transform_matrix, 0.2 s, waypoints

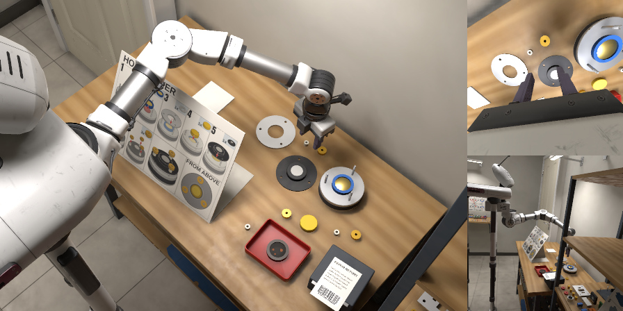R 794 -204 910, 1 1 -100, -17 -98 -1, 46. Base. Camera 62 -655 2195, 36 37 -85, 70 -72 -1
matrix: 0.985 -0.173 0.009 0.794 -0.174 -0.985 0.008 -0.204 0.007 -0.010 -1.000 0.910; gripper: 0.046
base: 0.000 0.000 0.000

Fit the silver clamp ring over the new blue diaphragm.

matrix: 0.901 -0.433 -0.001 0.817 -0.433 -0.901 0.012 -0.070 -0.006 -0.010 -1.000 0.860
base: -0.001 0.000 0.000
